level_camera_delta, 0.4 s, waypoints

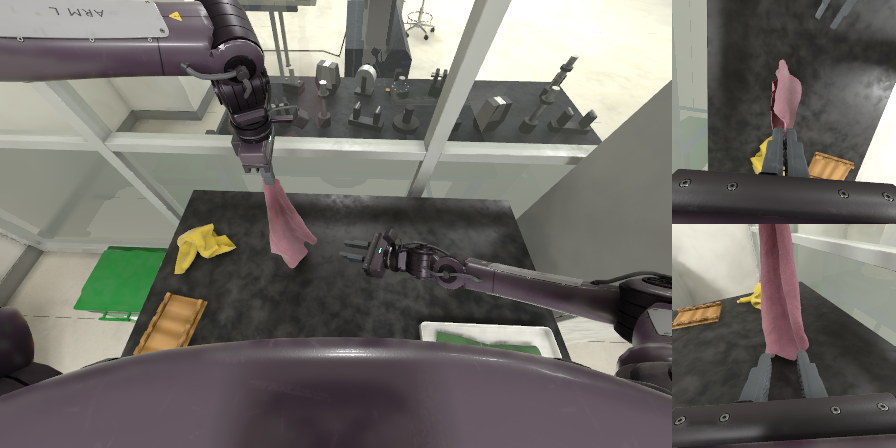R 29 643 315, -86 37 35, 37 0 93, 28. L -149 427 387, 0 100 0, 4 0 -100, 2. Base. Head 0 58. Camera 1622, 0 85 53, 100 0 0

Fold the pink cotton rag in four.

L500500500500500500499 B500500500
